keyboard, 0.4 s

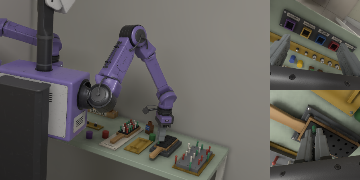R 201 777 1707, 0 100 0, -23 0 97, 9. L -344 615 1835, 0 100 0, -99 0 17, 94. Base. Camera 847, 3 31 95, 99 -10 0

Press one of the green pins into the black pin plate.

R> a1 r3 z15
